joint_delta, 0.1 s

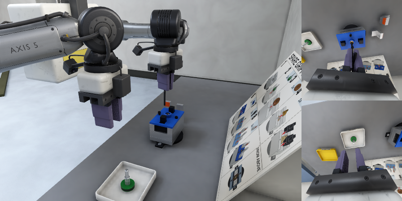R joints 92 67 -82 111 94 -99 44, 462 -367 184, 0 -1 -100, -1 100 -1, 22. L joints 90 -1 -80 81 88 -100 60, 494 -115 176, 0 0 -100, 37 93 0, 5. Torso joints 285. Base. Camera 701 -684 390, -38 83 -40, 91 41 -2

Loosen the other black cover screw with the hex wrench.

L499496502486496499219495
